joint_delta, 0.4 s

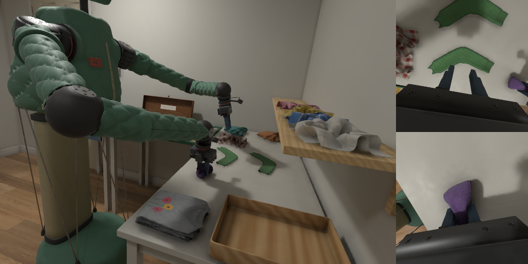R joints 68 31 -95 102 -111 67 -7, 702 10 796, 3 20 -98, 99 -17 0, 22. L joints 58 58 -66 114 -119 84 53, 744 313 953, 26 0 -97, 0 -100 0, 36. Torso joints 753. Base. Camera 931 -849 1213, -29 92 -25, 94 32 8

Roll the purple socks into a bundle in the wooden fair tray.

R509517517524504506536499 L500500500501500500500500 B500500500
